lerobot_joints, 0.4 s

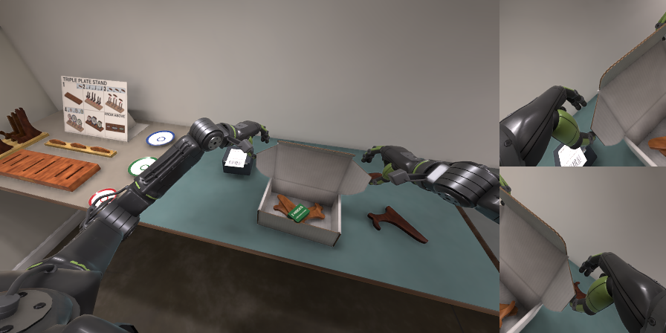R joints 83 53 -88 100 45 -32 53, 619 -172 205, 38 25 -89, 86 27 44, 54, tips 15 13 125, 24 81 125, 7 82 126, -10 40 66, -21 39 59. L joints 46 38 -32 101 43 -56 21, 619 169 209, 39 -25 -89, -85 27 -45, 54, tips 15 -12 125, 24 -81 126, 6 -81 125, -10 -40 66, -21 -39 59. Torso joints 465. Base. Camera 103 27 591, 71 24 -66, 32 -95 0
{"right_j1.pos": 82.9, "right_j2.pos": 53.4, "right_j3.pos": -87.9, "right_j4.pos": 100.0, "right_j5.pos": 44.8, "right_j6.pos": -32.3, "right_j7.pos": 53.2, "right_grip.pos": 56, "right_thumb_x.pos": 15.3, "right_thumb_y.pos": 12.7, "right_thumb_z.pos": 124.7, "right_index_x.pos": 23.9, "right_index_y.pos": 81.4, "right_index_z.pos": 125.0, "right_middle_x.pos": 6.7, "right_middle_y.pos": 81.6, "right_middle_z.pos": 125.6, "right_ring_x.pos": -9.6, "right_ring_y.pos": 40.0, "right_ring_z.pos": 66.3, "right_little_x.pos": -21.2, "right_little_y.pos": 38.7, "right_little_z.pos": 59.2, "left_j1.pos": 46.0, "left_j2.pos": 37.6, "left_j3.pos": -32.3, "left_j4.pos": 100.6, "left_j5.pos": 43.2, "left_j6.pos": -56.0, "left_j7.pos": 20.8, "left_grip.pos": 56, "left_thumb_x.pos": 15.0, "left_thumb_y.pos": -12.4, "left_thumb_z.pos": 124.5, "left_index_x.pos": 24.1, "left_index_y.pos": -80.7, "left_index_z.pos": 125.6, "left_middle_x.pos": 6.2, "left_middle_y.pos": -81.3, "left_middle_z.pos": 125.3, "left_ring_x.pos": -10.1, "left_ring_y.pos": -40.3, "left_ring_z.pos": 66.3, "left_little_x.pos": -21.0, "left_little_y.pos": -39.5, "left_little_z.pos": 59.3, "t1.pos": 464.5, "forward.pos": 0.0, "left.pos": 0.0, "turn_left.pos": 0.0}

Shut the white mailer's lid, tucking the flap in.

{"right_j1.pos": 81.4, "right_j2.pos": 46.9, "right_j3.pos": -85.3, "right_j4.pos": 100.3, "right_j5.pos": 39.6, "right_j6.pos": -38.6, "right_j7.pos": 58.6, "right_grip.pos": 56, "right_thumb_x.pos": 15.9, "right_thumb_y.pos": 13.2, "right_thumb_z.pos": 124.7, "right_index_x.pos": 23.9, "right_index_y.pos": 81.3, "right_index_z.pos": 125.0, "right_middle_x.pos": 6.7, "right_middle_y.pos": 81.8, "right_middle_z.pos": 125.6, "right_ring_x.pos": -9.6, "right_ring_y.pos": 40.2, "right_ring_z.pos": 66.4, "right_little_x.pos": -21.4, "right_little_y.pos": 39.0, "right_little_z.pos": 59.0, "left_j1.pos": 47.8, "left_j2.pos": 31.6, "left_j3.pos": -34.9, "left_j4.pos": 100.3, "left_j5.pos": 36.7, "left_j6.pos": -58.8, "left_j7.pos": 24.9, "left_grip.pos": 56, "left_thumb_x.pos": 14.9, "left_thumb_y.pos": -12.2, "left_thumb_z.pos": 124.5, "left_index_x.pos": 24.0, "left_index_y.pos": -80.9, "left_index_z.pos": 125.7, "left_middle_x.pos": 6.1, "left_middle_y.pos": -80.9, "left_middle_z.pos": 125.1, "left_ring_x.pos": -10.1, "left_ring_y.pos": -40.4, "left_ring_z.pos": 66.6, "left_little_x.pos": -21.3, "left_little_y.pos": -39.5, "left_little_z.pos": 59.0, "t1.pos": 464.5, "forward.pos": 0.0, "left.pos": -0.1, "turn_left.pos": 0.0}
